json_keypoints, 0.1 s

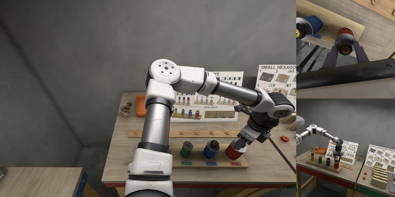R 539 -394 130, -1 0 -100, 56 -83 -1, 42. Base. Head 0 41. Camera 254 0 633, 75 0 -66, 0 -100 0
{"arm": {"points": [540.0, -394.1, 249.7, 521.9, -368.1, 129.9, 556.4, -419.4, 129.5]}, "base": [0.0, 0.0, 0.000], "head": [-0.001, 0.720]}

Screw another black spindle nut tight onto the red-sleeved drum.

{"arm": {"points": [539.7, -393.8, 249.7, 532.8, -384.4, 129.7, 544.9, -402.5, 129.6]}, "base": [0.1, -0.1, 0.000], "head": [-0.002, 0.720]}
